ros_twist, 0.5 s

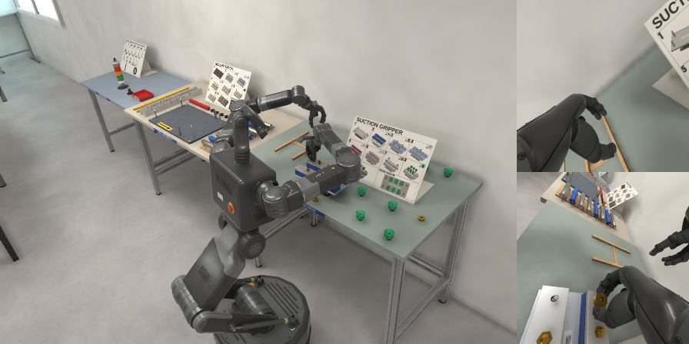R 479 130 951, 0 -1 -100, 28 96 -1, 23, tips 15 28 124, 24 66 126, 6 66 125, -10 40 66, -21 39 59. L 618 263 1043, 0 0 -100, -100 -9 0, 53, tips 15 -13 124, 23 -81 125, 7 -81 125, -10 -40 66, -21 -39 59. Base. Camera -577 -1288 2066, 39 74 -55, 85 -52 -11

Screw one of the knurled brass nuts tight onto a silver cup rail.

right_twist: {linear: {x: 0.001, y: 0.000, z: 0.001}, angular: {x: 0.00, y: -0.02, z: -0.66}}
right_gripper: {position: 0.005}
right_thumb: {thumb_x: 0.003, thumb_y: 0.028, thumb_z: -0.011}
right_index: {index_x: -0.003, index_y: -0.017, index_z: -0.006}
right_middle: {middle_x: -0.002, middle_y: -0.018, middle_z: -0.007}
right_ring: {ring_x: 0.000, ring_y: 0.000, ring_z: -0.008}
right_little: {little_x: 0.002, little_y: 0.002, little_z: -0.008}
left_twist: {linear: {x: 0.000, y: 0.000, z: 0.000}, angular: {x: 0.00, y: 0.00, z: 0.00}}
left_gripper: {position: 0.053}
left_thumb: {thumb_x: 0.000, thumb_y: 0.000, thumb_z: 0.000}
left_index: {index_x: 0.000, index_y: 0.000, index_z: 0.000}
left_middle: {middle_x: 0.000, middle_y: 0.000, middle_z: 0.000}
left_ring: {ring_x: 0.000, ring_y: 0.000, ring_z: 0.000}
left_little: {little_x: 0.000, little_y: 0.000, little_z: 0.000}
cmd_vel: {linear: {x: 0.000, y: 0.000}, angular: {z: 0.000}}
